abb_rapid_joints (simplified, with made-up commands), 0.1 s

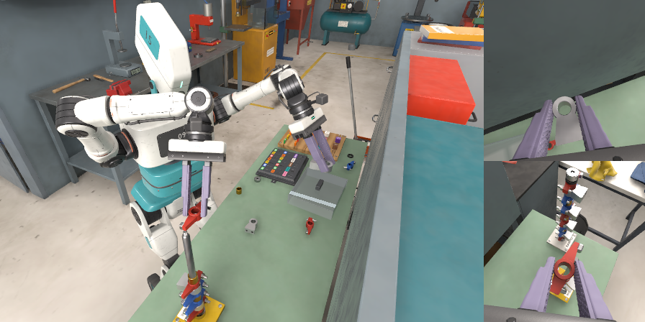R joints 142 19 -116 82 -77 98 95, 536 -208 433, 40 -42 -81, -72 -69 0, 31. L joints 129 35 -104 85 -90 82 57, 613 221 402, 58 9 -81, 16 -99 0, 35. Torso joints 312. Base. Camera 967 -444 917, -61 54 -58, 67 75 0
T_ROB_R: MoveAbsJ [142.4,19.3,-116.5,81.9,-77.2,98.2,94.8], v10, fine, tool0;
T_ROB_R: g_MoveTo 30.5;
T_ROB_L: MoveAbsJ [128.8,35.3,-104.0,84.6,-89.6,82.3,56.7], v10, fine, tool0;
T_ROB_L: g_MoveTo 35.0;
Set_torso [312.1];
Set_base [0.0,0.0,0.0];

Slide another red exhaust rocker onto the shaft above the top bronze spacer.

T_ROB_R: MoveAbsJ [142.2,21.1,-119.2,81.8,-78.4,98.6,96.7], v300, fine, tool0;
T_ROB_R: g_MoveTo 0.0;
T_ROB_L: MoveAbsJ [128.9,35.4,-103.9,84.6,-89.5,82.4,56.7], v10, fine, tool0;
T_ROB_L: g_MoveTo 0.0;
